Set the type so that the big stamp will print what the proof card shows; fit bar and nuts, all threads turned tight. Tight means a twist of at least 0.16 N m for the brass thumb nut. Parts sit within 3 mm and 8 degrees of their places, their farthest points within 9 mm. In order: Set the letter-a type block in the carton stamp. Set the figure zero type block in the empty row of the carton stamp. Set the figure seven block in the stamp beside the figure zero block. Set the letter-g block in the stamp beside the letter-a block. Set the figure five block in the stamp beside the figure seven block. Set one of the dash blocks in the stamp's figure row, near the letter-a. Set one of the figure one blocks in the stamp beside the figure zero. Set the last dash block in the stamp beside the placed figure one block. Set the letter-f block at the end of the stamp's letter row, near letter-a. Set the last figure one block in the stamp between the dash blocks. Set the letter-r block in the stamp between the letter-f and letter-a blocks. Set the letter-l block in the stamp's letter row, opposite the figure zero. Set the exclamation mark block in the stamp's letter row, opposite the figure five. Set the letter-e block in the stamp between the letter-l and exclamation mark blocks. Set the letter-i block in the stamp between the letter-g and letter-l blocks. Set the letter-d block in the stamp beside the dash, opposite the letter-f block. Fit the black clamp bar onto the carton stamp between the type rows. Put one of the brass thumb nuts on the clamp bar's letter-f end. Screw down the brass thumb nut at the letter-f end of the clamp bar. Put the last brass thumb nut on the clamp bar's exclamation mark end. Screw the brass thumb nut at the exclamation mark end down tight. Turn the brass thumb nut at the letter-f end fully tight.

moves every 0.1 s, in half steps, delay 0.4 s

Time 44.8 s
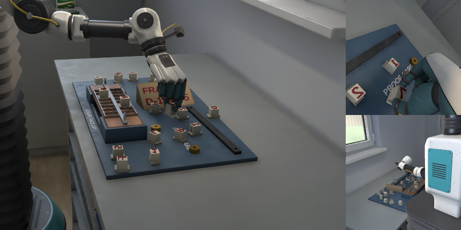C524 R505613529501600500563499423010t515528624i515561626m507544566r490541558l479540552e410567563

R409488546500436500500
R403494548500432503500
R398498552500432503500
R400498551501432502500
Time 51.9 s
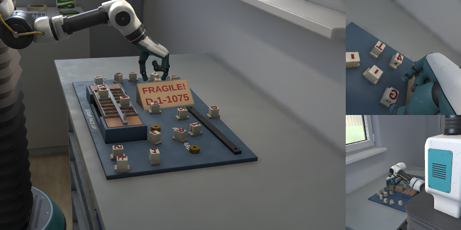C524 R492619590500600500597500523023t515520625i515572626m506544574r490540566l478539560e390583583

Rt500505500i500493500
Rt499505500i500493500
Rt500505500i501493500
Rt500505499i501494498l500500499
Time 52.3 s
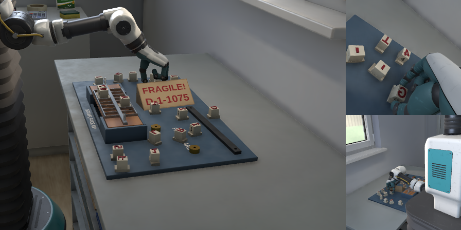C524 R492624590499600500597500523015t515525625i515566626m506544574r490540566l478539560e390583583

Rt501511497i502489496m500500497r500500497l501500498
Rt501516495i502485494l501500497
Rt502515495i502486495m500500497r500500497
Rt502517496i503484495m500500497r500500497l501501497
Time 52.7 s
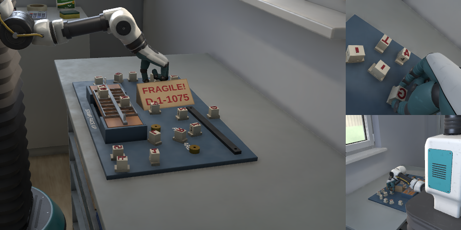C524 R492624590500600500597500523011t515527625i515562627m506544574r490540566l478539560e390583583

Rm500500497r500500497
Rt501516496m500500497r500500497l500500498
Rm500500497r500500497l500500498
R497486502
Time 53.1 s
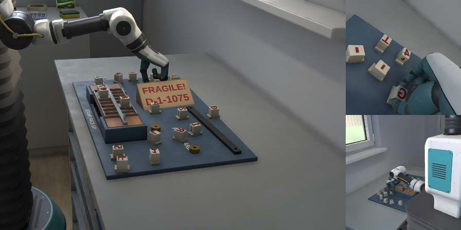C524 R492624590499600500597500523010t515528624i515561626m506544571r490540563l479539557e390583583

R497468502t502516495m500500497r500501498l500501498
R498442501499500498500
R497418500m500500497r500501498l500501498
R492408486
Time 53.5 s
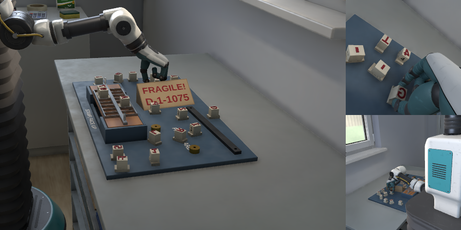C524 R492624590499600500597500523010t515528625i517561626m507544567r490540559l479540554e390583583

R483416465
R473438437500498500500t503516496m500501499r500502499l500501499
R465458410500496500500
R458476395
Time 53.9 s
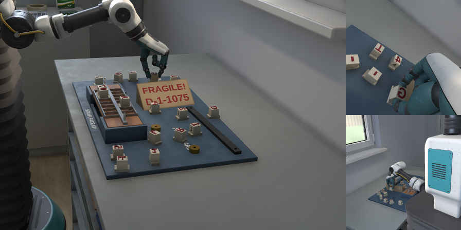C524 R492612590500600500597500523009t515528624i517561626m507544564r490541557l478541552e391583584

R455488388500496500500
R455496391500496500500
R456498389500496500500
R458502398501496502500
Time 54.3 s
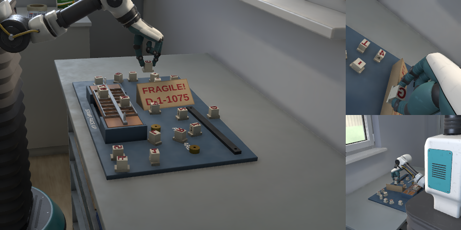C524 R486601576501600500597499525010t516528625i517561626m507545563r490542556l478542550e391584574

R463508407
R471518431500498500500
R482530461
R492538486
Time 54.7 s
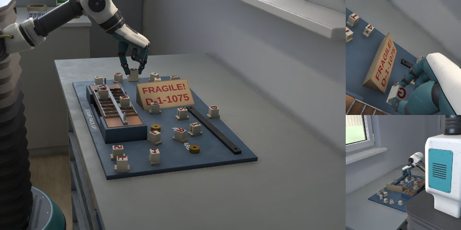C524 R477601554501600500596499527010t516528625i517561626m507545563r490543556l478542550e382585548

R498536497
R501524502
R498512501
R498502501t503516495i501484494r499501500
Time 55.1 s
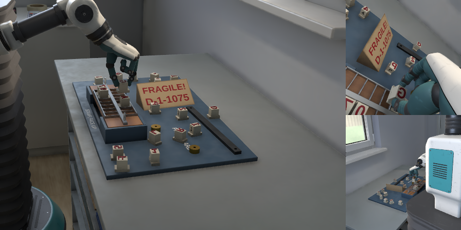C524 R472606542501600500596499528010t516528625i517561626m507545563r490543556l478542550e373580529

hold
hold
R501496502
R503496500
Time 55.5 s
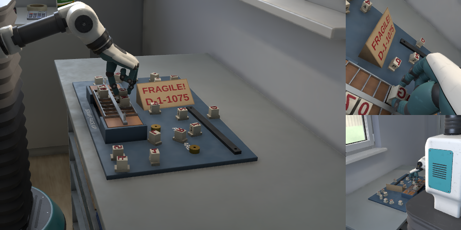C524 R472611542501600500596500528010t516528625i517561626m507545563r490543556l478542550e372581530

R503498500
R500504500
R498508501
R498510501
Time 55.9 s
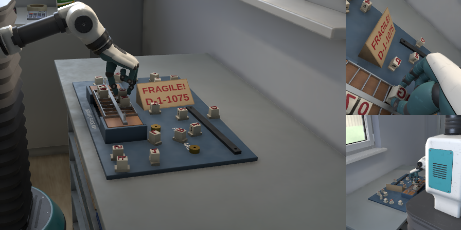C524 R473611541501600500596499528010t517528624i515561626m507545563r490543556l478542550e372581530

R498510501t500515496
R498508501
R498498501
hold
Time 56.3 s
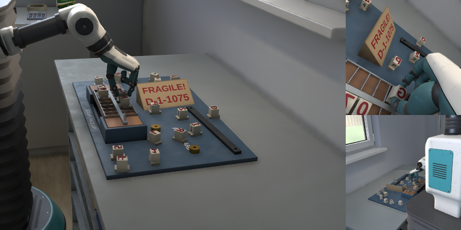C524 R473612541501600500596499528010t518528624i515561626m507545563r490543556l478542550e372581531

hold
hold
hold
hold
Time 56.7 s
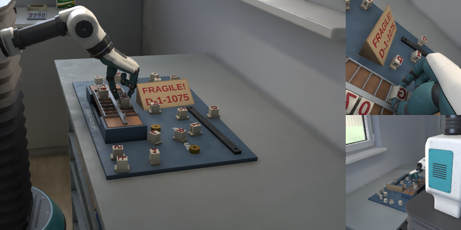C524 R473613541500600500596500528010t516528624i515560626m507545563r490543556l478542550e372582531

R500494503
R498490501
R498486501
R498486501
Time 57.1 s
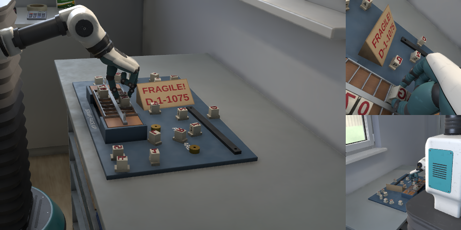C524 R473613541501600500596499528010t516528625i515560626m507545563r490543556l478542550e372581531

R500488503
hold
hold
hold
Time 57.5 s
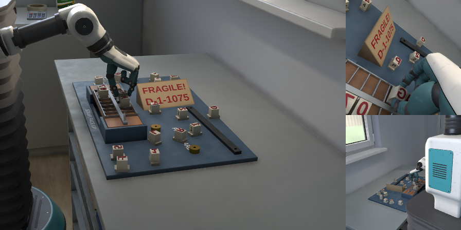C524 R473612541501600500596499528010t516528625i515560626m507545563r490543556l478542550e372581530

hold
R498498501500496500500
R500500503500492500500
R500504503500492500500
R500506503
R498508501
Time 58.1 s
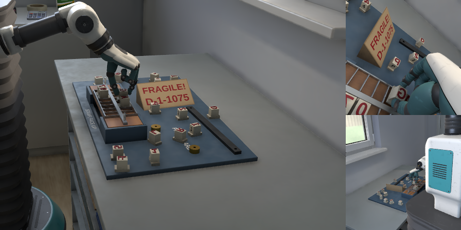C524 R473611541501600500596499528010t516528625i515560626m507545563r490543556l478542550e372581530

R498508501
R498510501
R498510501
hold
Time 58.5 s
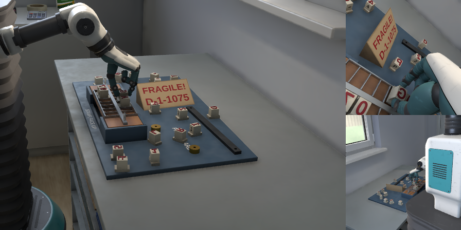C524 R473612541500600500595500532010t516528625i515560626m507545563r490543556l478542550e372581530

R498498501
hold
hold
hold
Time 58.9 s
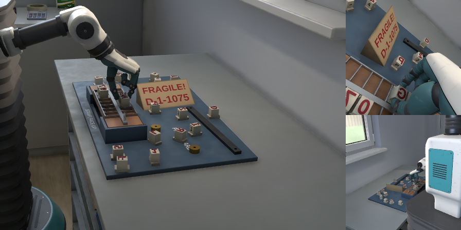C524 R473614541501600500595499532010t516527625i515560626m507545563r490543556l478542550e372581531

Rt500516495
hold
Rt500512497i502489497
Rt500504499i500496499
R498498501t500499500i500501500
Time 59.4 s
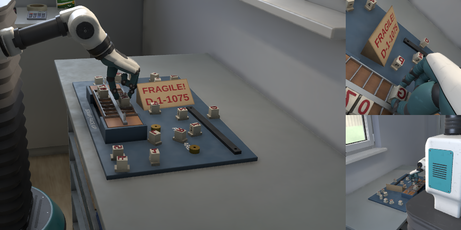C524 R473614541500600500595500532010t516527625i515560626m507545563r490543556l478542550e372581531

Rt501497500i500503499
Rt501495500i500505499
R498496501t500486500i500516500m500499505r500498503l500498504
R498490501t499491500i500514500m500499504r500499503l500499503
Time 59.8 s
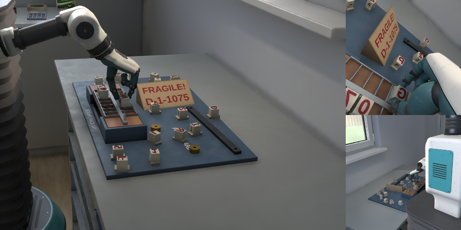C524 R473614541500600500595500532011t516527624i515561626m507545563r490543556l478542550e372581531

R498478501t499496500i500508500m500498508r500498506l501498506
R498466501t499501500m500500506r500499503l501499503
R501462494m500500506r500500502
R501466482r500500502l500500502
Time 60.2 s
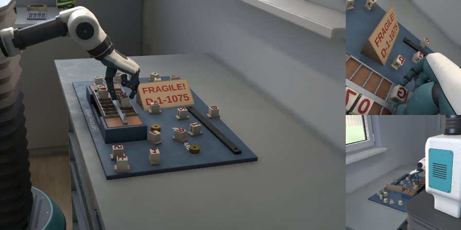C524 R473614541500600500595500532026t516518625i515572626m507544565r490542558l478541552e372581531

R503474455498502501500l500500503
R504482428498504501500r500500502l500500502
R504488405500506500500r500500502l501500502
R507492395500506500500
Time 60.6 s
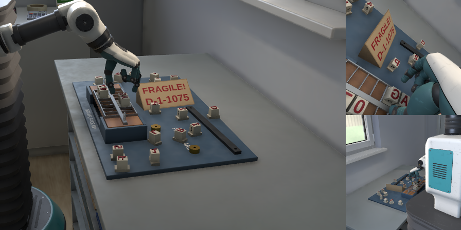C524 R473609540501600500595500532029t515517624i515576625m507543573r490541562l478539556e372579528

R506494391500506500500
R506496391500506500500r500499501
R506496391500506500500
R507498390499506498500
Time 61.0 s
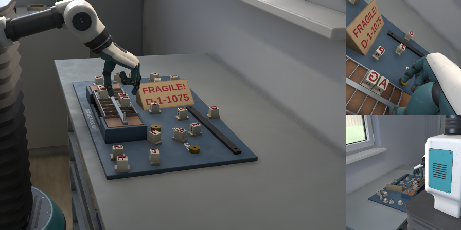C524 R474606525500600500596500530028t515517624i515576625m507543574r490541565l479539559e372571518

R507504393499506498500
R506514404500506500500
R504526428500506500500
R501536456
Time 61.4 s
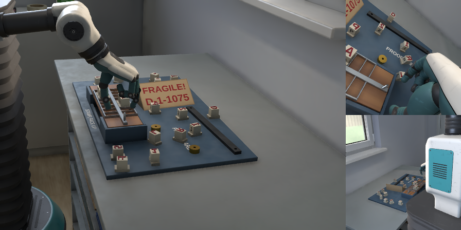C524 R475606500500600500597500525028t515517624i515576625m507543574r490540566l479539560e373559508

R499540483
R498536497497500500500
R497520502
hold
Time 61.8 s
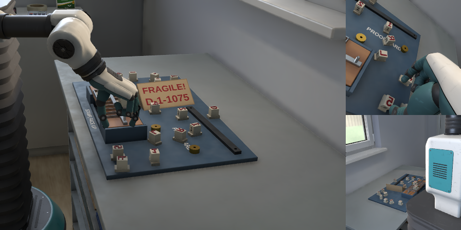C524 R476610485500600501598500522028t515517624i515576625m507543574r490540566l479539560e378557508

hold
hold
R497510502t500505500i500496500
R497526502
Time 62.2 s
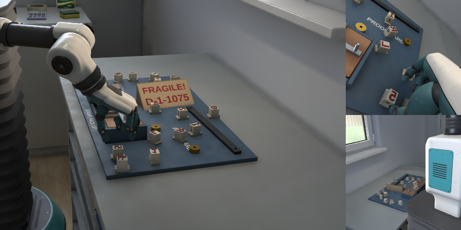C524 R476616484500600500598500522028t515517624i515576625m507543574r490540566l479539560e381559511

R497536505t500505500i500496500
R497532505500498500500t500505500i500496500
R495518504i500496500
R497504502t500504500i500496500
Rt500505500i500496500
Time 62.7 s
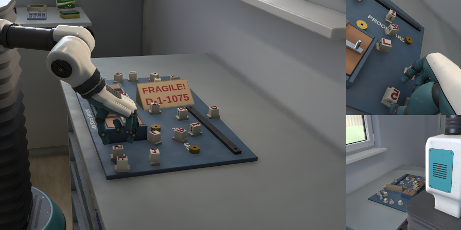C524 R475619484500600500598500522024t515520625i515573625m507543574r490540566l479539560e381560513

Ri500496500
Rt500505500i500496500
Rt500505500i500496500
Rt500502500i500498500
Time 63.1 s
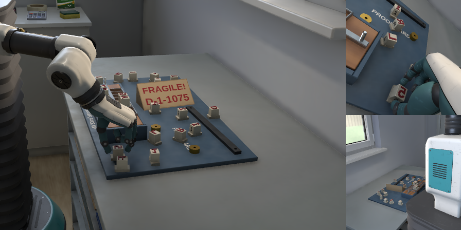C524 R475624484500600500597500523017t515525625i515569625m507543574r490540566l479539560e383562515

Rt500504498i500495498l500500499
Rt500510497i501490497m500500497r500500497l500500497
Rt501514496i502486496
Rt501514496m500500497r500500497l501500497
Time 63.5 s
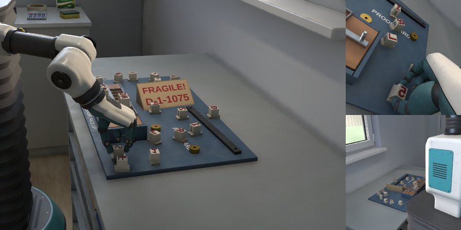C524 R475624484500600500597500523010t516529625i515566626m507543574r490540566l479539560e383562515

Rt501514496m500500497r500500497l501501498
Rm500500497l501501498
R497486502m500500497r500500497l500501498
R497468502
R497440502m500500497r500501497l500500498
